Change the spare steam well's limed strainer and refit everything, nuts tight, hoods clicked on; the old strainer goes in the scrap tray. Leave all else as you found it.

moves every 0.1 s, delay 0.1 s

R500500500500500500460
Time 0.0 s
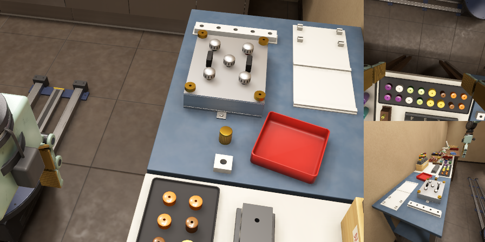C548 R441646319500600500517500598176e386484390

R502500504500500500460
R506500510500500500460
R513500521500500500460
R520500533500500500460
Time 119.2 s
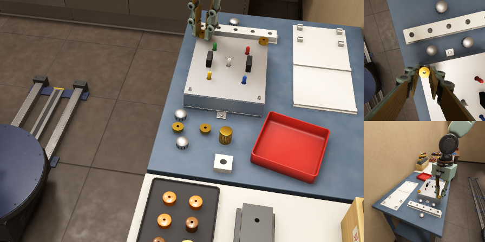C548 R512680495500600500589500454025e445499492

R500499500500458500500
R500499500500458500500
R500499500500459500500
R500499500500459500500
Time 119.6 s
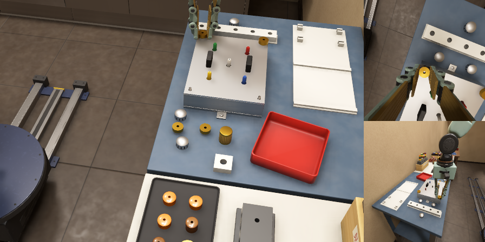C548 R512680495500600500598500519025e445499492

R500499500500459500500
R500499500500459500500
R500499500500459500500
R500499500500458500500
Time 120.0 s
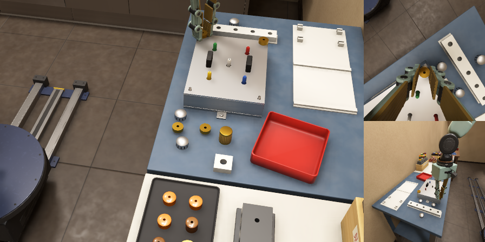C548 R512680495500600500570500571025e445499492

R500498500500458500500
R500498500500459500500
R500498500500459500500
R500498500500459500500
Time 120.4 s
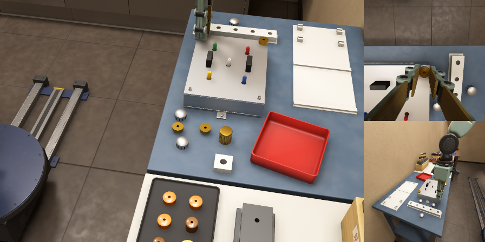C548 R512680495500600500524500597025e445499492

R500498500500459500500
R500498500500458500500
R500498500500458500500
R500498500500459500500
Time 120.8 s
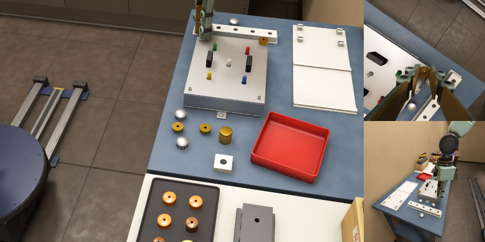C548 R512680495500600500458500591025e445499492

R500498500500459500500
R500498500500459500500
R500498500500459500500
R500498500500459500500
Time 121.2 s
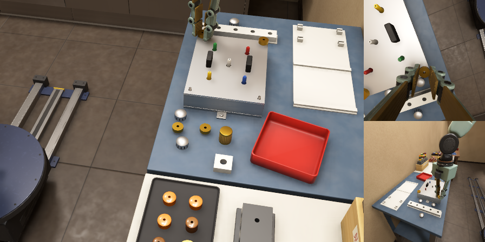C548 R512680495500600500418500557025e445499492

R500498500500458500500
R500497500500458500500
R500497500500459500500
R500497500500459500500
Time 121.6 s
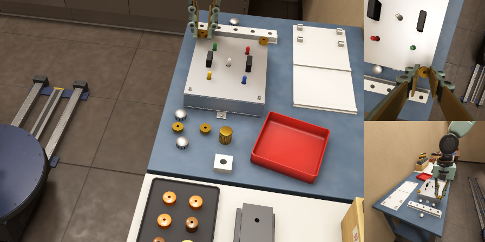C548 R512680495500600500400500500025e445499492

R500497500500459500500
R500497500500459500500
R500497500500458500500
R500497500500459500500
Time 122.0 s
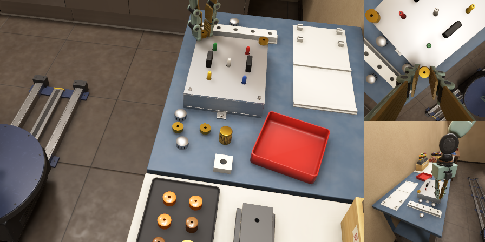C548 R512680495500600500418500443025e445499492

R500497500500458500500
R500497500500459500500
R500497500500466500500
R500497500500482500500
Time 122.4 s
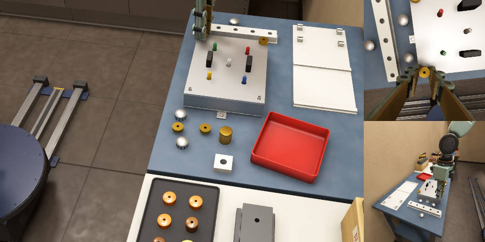C548 R512680495500600500465500406025e445499492

hold
hold
R500498500500500500510
R500499500500503500500
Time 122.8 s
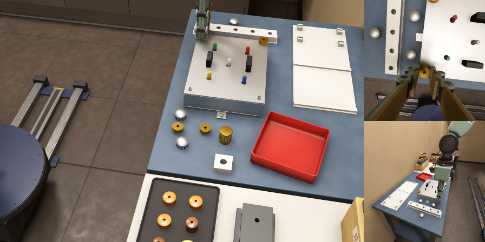C548 R512680495500600500480500402025e445499492

R500499500500517500500
R500499500500533500500
R500501500500541500500
R499501500500542500500
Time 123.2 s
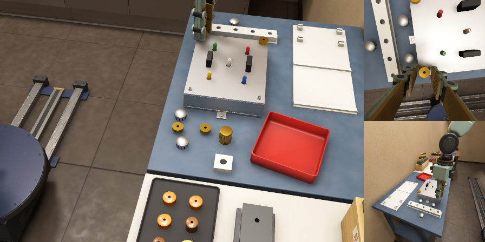C548 R513680495500600500451500413035e445499492

R499501500500542500500
R500500500500542500500
R500500500500542500500
R500500500500542500500
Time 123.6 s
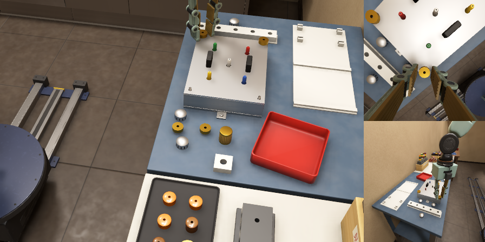C548 R513680495500600500407500464035e445499492

R500500500500542500500
R500500500500541501500
R500500500500541500500
R500500500500541500500
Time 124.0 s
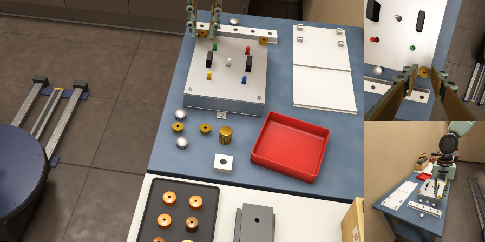C548 R513680495500600500403500524035e445499492

R500500500500542500500
R500500500500542500500
R500500500500542500500
R500500500500541500500
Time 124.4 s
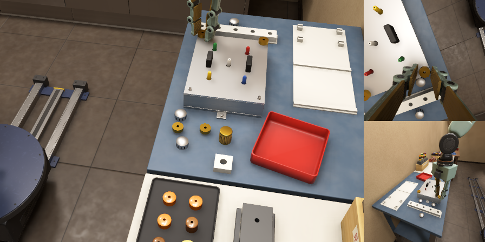C548 R512680495500600500429500571035e445499492

R500500500500541500500
R500500500500542500500
R500500500500542500500
R500500500500542500500
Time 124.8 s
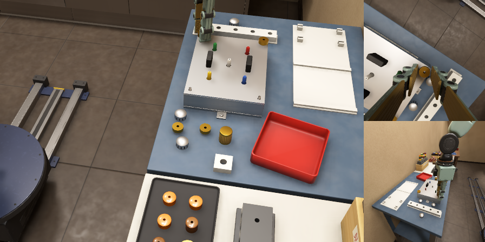C548 R513680495500600500483500598035e445499492

R500500500500542500500
R500500500500541500500
R500500500500541500500
R500500500500541500500
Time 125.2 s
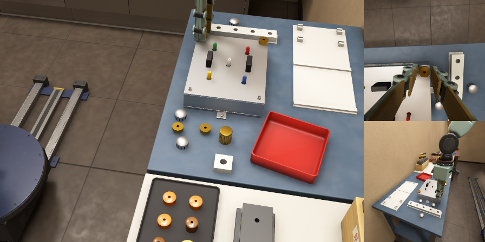C548 R513680495500600500542500591035e445499492

R500500500500542500500
R500500500500542500500
R500500500500542500500
R500500500500541500500
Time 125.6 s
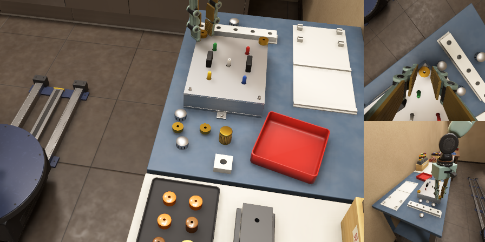C548 R513680495500600500587500550035e445499492

R500500500500542500500
R500500500500542500500
R500500500500537500479
R500500500500521500500
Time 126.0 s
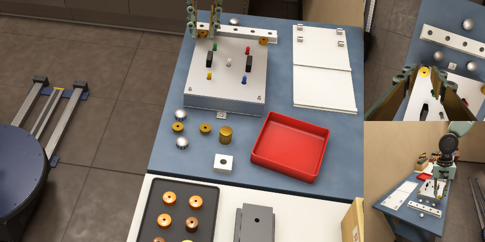C548 R513680495500600500600500492035e445499492

hold
hold
hold
hold
R500500500500495500500
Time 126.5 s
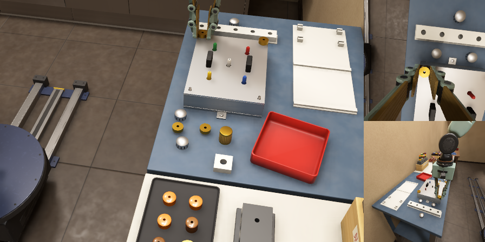C548 R512680495500600500598500480025e445499492

R500500500500480500500
R500500500500465500500
R500500500500459500500
R500500500500458500500
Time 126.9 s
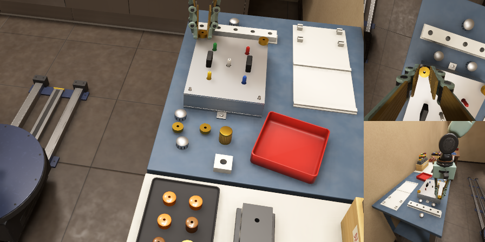C548 R512680495500600500600500507025e445499492

R500499500500458500500
R500499500500458500500
R500499500500459500500
R500499500500458500500
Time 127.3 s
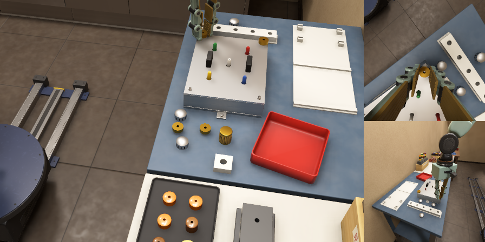C548 R513680495500600500578500563025e445499492

R500499500500458500500
R500499500500458500500
R500499500500458500500
R500499500500458500500
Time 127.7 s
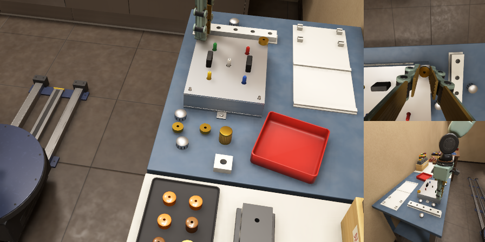C548 R513680495500600500520500598025e445499492

R500499500500458500500
R500499500500458500500
R500499500500458500500
R500499500500459500500
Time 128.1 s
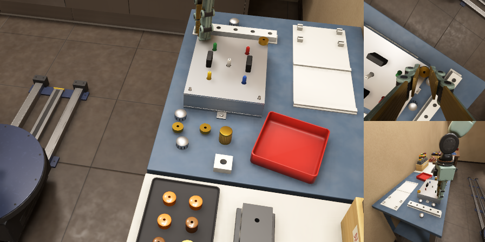C548 R513680495500600500460500592025e445499492

R500498500500459500500
R500498500500458500500
R500498500500458500500
R500498500500458500500
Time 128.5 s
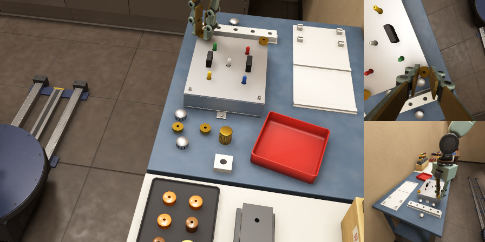C548 R512680495500600500419500559025e445498492

R500498500500459500500
R500498500500458500500
R500498500500458500500
R500498500500458500500
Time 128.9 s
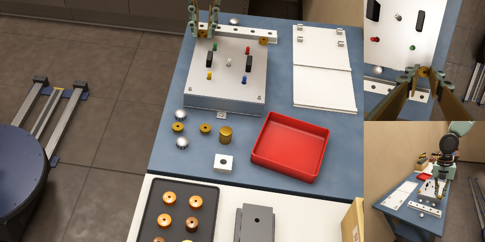C548 R512680495500600500400500502025e445498492

R500498500500458500500
R500498500500458500500
R500498500500459500500
R500498500500458500500
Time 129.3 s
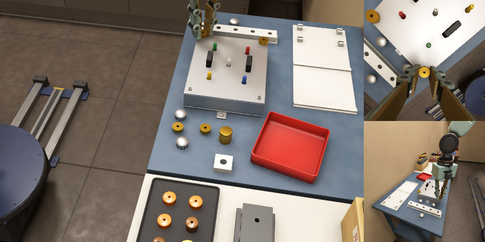C548 R512680495500600500417500444025e445499492

R500497500500458500500
R500497500500458500500
R500497500500466500500
R501497500500482500500
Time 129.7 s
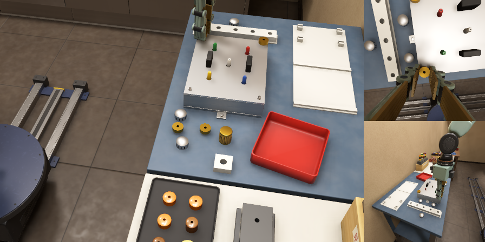C548 R512680495500600500465500406025e445499492

hold
hold
R500499500500501500510
R500500500500503500500
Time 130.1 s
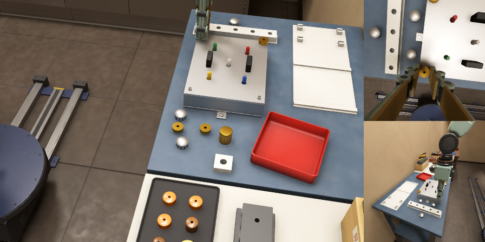C548 R512680495500600500480500402025e445499492

R501500500500517500500
R500500500500533500500
R499501500500540500500
R499500500500541500500
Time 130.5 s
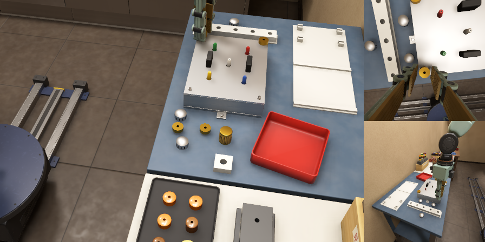C548 R513680495500600500445500417035e445499491

R500500500499542500500
R500500500499542500500
R500501500500541500500
R500500500500541500500
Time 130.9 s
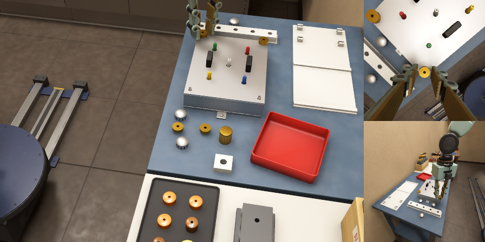C548 R512680495500600500410500456035e445499492

R500500500500541500500
R500500500500541500500
R500500500500541500500
R500500500500542500500
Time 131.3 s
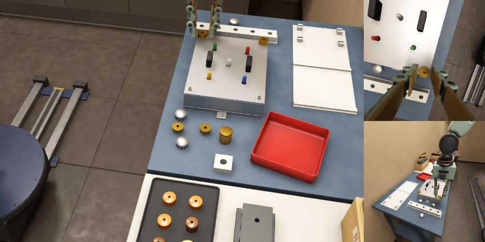C548 R513680495500600500401500515035e445499492

R500500500500542500500
R500500500500541500500
R500500500500541500500
R500500500500541500500
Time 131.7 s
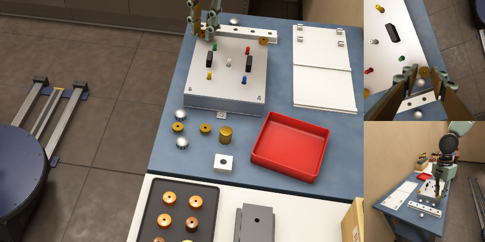C548 R513680495500600500427500568035e445499492

R500500500500541500500
R500500500500541500500
R500500500500541500500
R500500500500541500500
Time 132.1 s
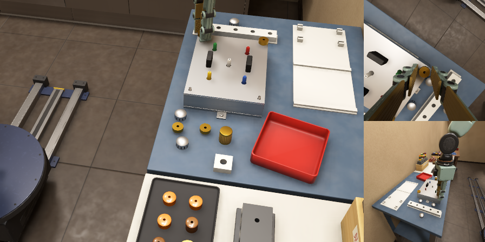C548 R512680495500600500479500598035e445499492

R500500500500541500500
R500500500500541500500
R500500500500541500500
R500500500500542500500
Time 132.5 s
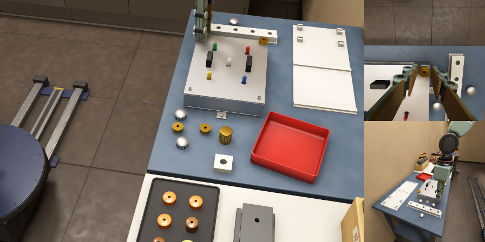C548 R513680495500600500538500593035e445499492

R500500500500541500500
R500500500500541500500
R500500500500541500500
R500500500500541500500
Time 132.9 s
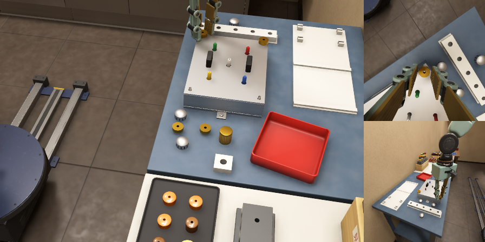C548 R513680495500600500584500555035e445499492

R500500500500541500500
R500500500500541500500
R500500500500542500500
R500500500500541500500
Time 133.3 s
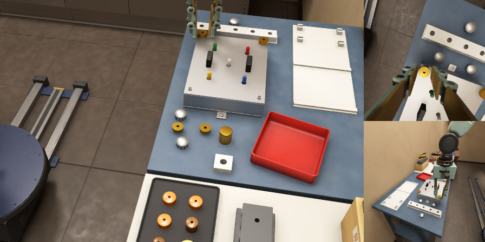C548 R513680495500600500599500490035e445499492

R500500500500541500500
R500500500500541500500
R500500500500541500500
R500500500500541500479
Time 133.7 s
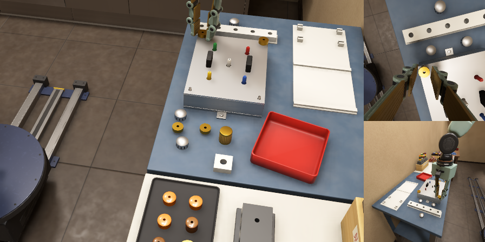C548 R513680495500600500581500441035e445499492

R500500500500531500500
R500500500500515500500
hold
R500500500
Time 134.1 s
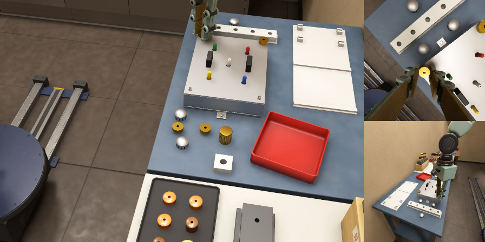C548 R512680495500600500555500416026e445499492

hold
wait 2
R500500500500483500500
R500500500500466500500
R500500500500459500500
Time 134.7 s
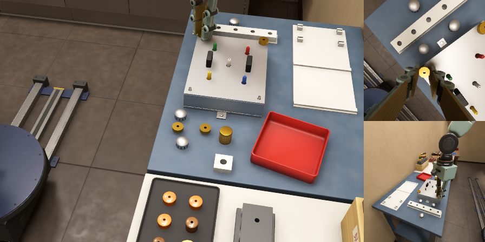C548 R512680495500600500568500426025e445499492

R500500500500459500500
R500499500500459500500
R500499500500458500500
R500499500500459500500
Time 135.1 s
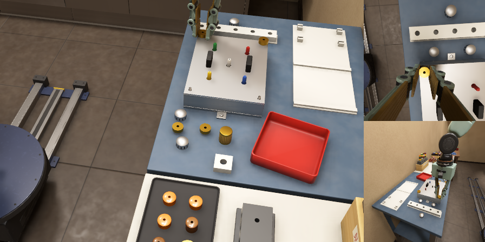C548 R512680495500600500596500470025e445499492

R500499500500459500500
R500499500500459500500
R500499500500458500500
R500499500500458500500
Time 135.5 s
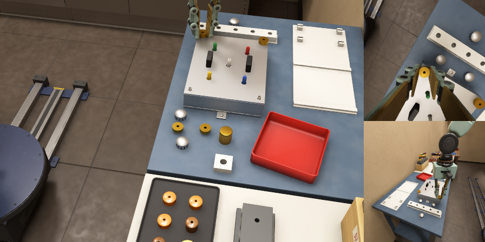C548 R512680495500600500593500537025e445499492

R500499500500459500500
R500499500500459500500
R500499500500459500500
R500499500500459500500
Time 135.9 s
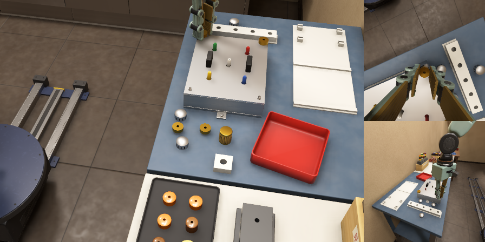C548 R512680495500600500562500579025e445499492

R500499500500459500500
R500499500500458500500
R500499500500458500500
R500498500500459500500
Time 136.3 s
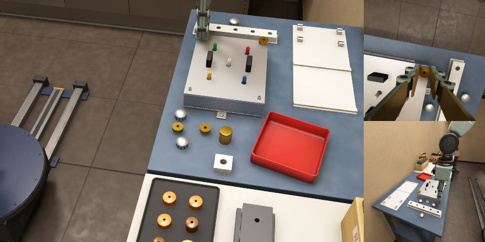C548 R512680495500600500498500600025e445498492

R500498500500459500500
R500498500500459500500
R500498500500459500500
R500498500500459500500
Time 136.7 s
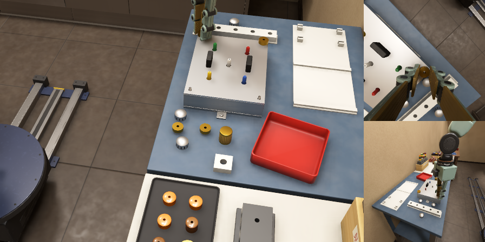C548 R512680495500600500448500585025e444498492

R500498500500459500500
R500498500500458500500
R500498500500458500500
R500498500500459500500
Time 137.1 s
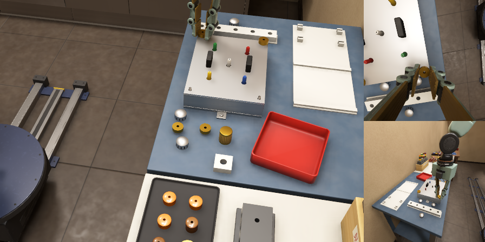C548 R512680495500600500406500533025e444498492

R500498500500459500500
R500498500500459500500
R500498500500459500500
R500498500500459500500
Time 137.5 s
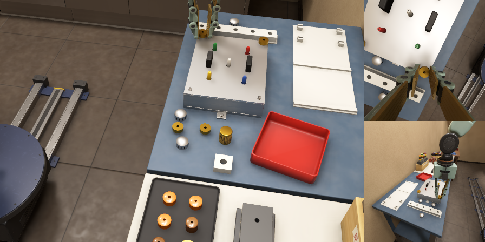C548 R512680495500600500402500482025e444498492

R500498500500458500500
R500498500500459500500
R500497500500459500500
R500497500500459500500
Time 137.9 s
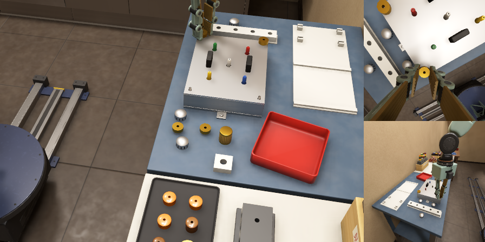C548 R512680495500600500429500429025e445498492

R500497500500459500500
R500497500500469500500
R500497500500485500500
hold
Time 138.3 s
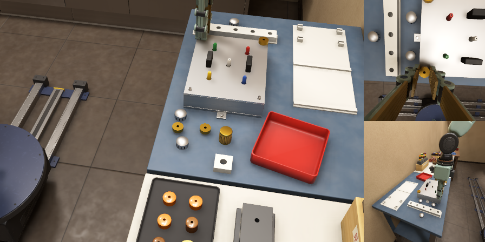C548 R512680495500600500479500402025e445498492

hold
R500499500500500500510
R500500500500503500500
R500500500500517500500
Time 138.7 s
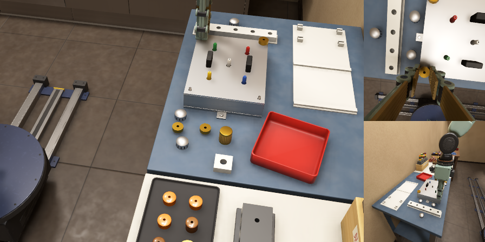C548 R513680495500600500480500402027e445499492

R500500500500532500500
R499500500500540500500
R499500500500542500500
R500501500500541500500
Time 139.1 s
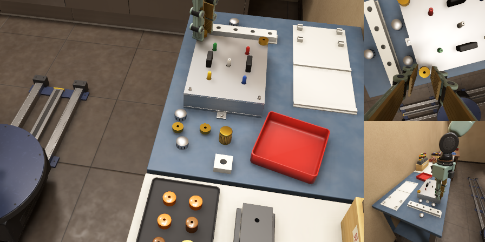C548 R512679495500600500439500421035e444498491

R500501500500541500500
R500500500500542500500
R500500500500541500500
R500500500500541500500
